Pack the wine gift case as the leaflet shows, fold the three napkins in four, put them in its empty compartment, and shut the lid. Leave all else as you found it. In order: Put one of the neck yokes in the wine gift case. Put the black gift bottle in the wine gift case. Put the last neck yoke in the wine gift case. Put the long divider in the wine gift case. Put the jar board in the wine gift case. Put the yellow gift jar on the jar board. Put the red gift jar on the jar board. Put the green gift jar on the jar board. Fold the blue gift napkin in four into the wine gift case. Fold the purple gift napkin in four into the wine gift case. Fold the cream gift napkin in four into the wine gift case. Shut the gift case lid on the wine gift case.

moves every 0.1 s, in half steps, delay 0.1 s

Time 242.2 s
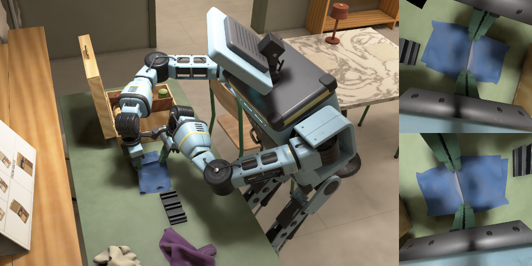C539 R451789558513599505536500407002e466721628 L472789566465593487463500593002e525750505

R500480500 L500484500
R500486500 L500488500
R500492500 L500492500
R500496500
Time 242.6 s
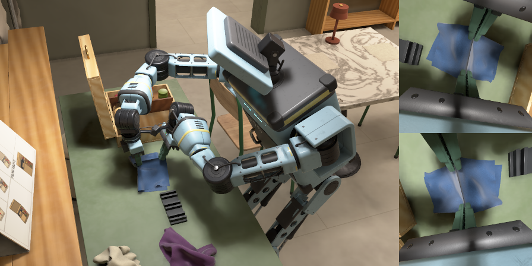C539 R451786558513599505536500407002e466719629 L472786566465593487463500593002e524748505

hold
hold
L498512498
L496524494500500498520
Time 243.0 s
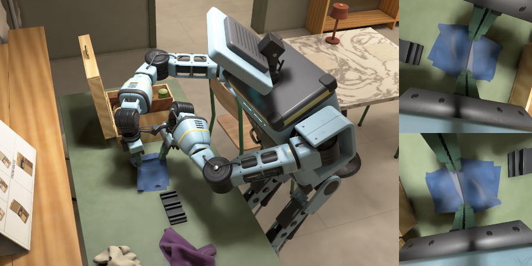C539 R451785558513599505536500407002e466719629 L472786566465593487463500593002e524748504

L496520494
L498508496500500500538
L498504496
L498506496500500500513
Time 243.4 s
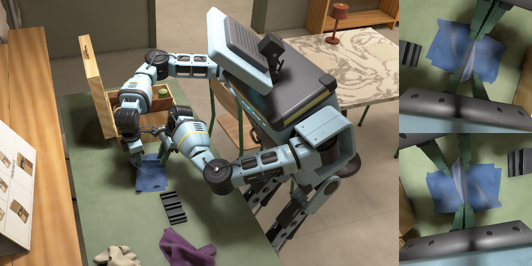C539 R451785558513599505536500407002e466719629 L472789565465593487463500593042e525749504

L496508496
L494510496
L492514494
L492516494
